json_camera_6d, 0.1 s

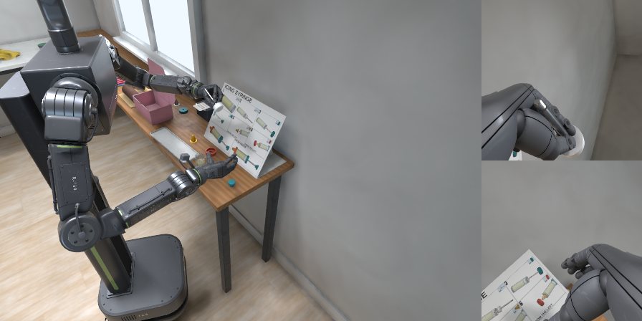R -68 -18 1010, 15 -53 84, 99 10 -11, 81, tips 13 -8 104, 18 87 105, 3 88 105, -10 88 102, -24 87 86. L -96 -226 1083, 30 80 -52, -87 46 19, 0, tips 12 -28 104, 19 -38 104, 6 -44 104, -9 -36 47, -18 -36 42. Base. Camera 1725, 0 -77 -64
{"right": {"position": [-0.068, -0.018, 1.010], "rotation": [0.020, -0.843, -0.538, 0.989, 0.096, -0.114], "gripper": 0.081, "thumb": [0.013, -0.008, 0.104], "index": [0.018, 0.087, 0.105], "middle": [0.003, 0.088, 0.105], "ring": [-0.010, 0.088, 0.102], "little": [-0.024, 0.087, 0.086]}, "left": {"position": [-0.096, -0.226, 1.083], "rotation": [-0.393, -0.392, -0.832, -0.868, 0.458, 0.194], "gripper": 0.000, "thumb": [0.012, -0.028, 0.104], "index": [0.019, -0.038, 0.104], "middle": [0.006, -0.044, 0.104], "ring": [-0.009, -0.036, 0.047], "little": [-0.018, -0.036, 0.042]}, "base": [0.000, 0.000, 0.000]}

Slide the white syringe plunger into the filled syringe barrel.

{"right": {"position": [-0.113, 0.010, 1.075], "rotation": [0.010, -0.834, -0.551, 0.998, 0.042, -0.046], "gripper": 0.081, "thumb": [0.013, -0.009, 0.104], "index": [0.018, 0.088, 0.105], "middle": [0.003, 0.088, 0.105], "ring": [-0.011, 0.088, 0.102], "little": [-0.024, 0.087, 0.087]}, "left": {"position": [-0.096, -0.230, 1.085], "rotation": [-0.387, -0.392, -0.835, -0.862, 0.474, 0.177], "gripper": 0.000, "thumb": [0.016, -0.045, 0.098], "index": [0.019, -0.037, 0.104], "middle": [0.005, -0.037, 0.100], "ring": [-0.009, -0.035, 0.047], "little": [-0.018, -0.036, 0.042]}, "base": [0.000, 0.000, 0.000]}
